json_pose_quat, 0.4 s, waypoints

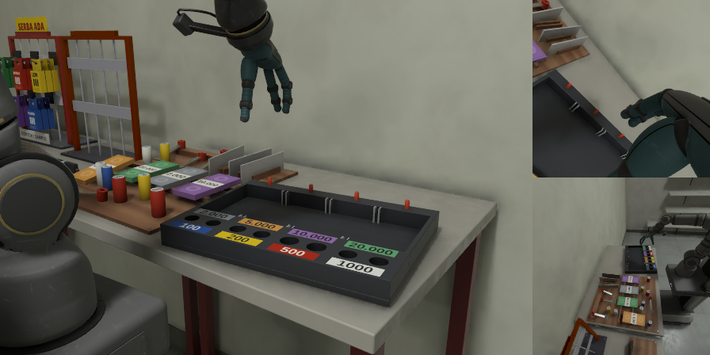R 386 -113 209, 0 0 -100, 100 0 0, 81, tips 13 -10 103, 18 89 104, 3 90 105. Base. Camera -225 -508 324, 81 52 -29, 54 -84 -1
{"arm": {"position": [0.386, -0.113, 0.209], "rotation": [0.000, 0.707, 0.707, 0.002], "gripper": 0.081, "thumb": [0.013, -0.010, 0.103], "index": [0.018, 0.089, 0.104], "middle": [0.003, 0.090, 0.105]}, "base": [0.000, 0.000, 0.000]}

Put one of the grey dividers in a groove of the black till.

{"arm": {"position": [0.388, -0.109, 0.209], "rotation": [0.001, 0.707, 0.707, 0.000]}, "base": [0.039, 0.077, -0.061]}
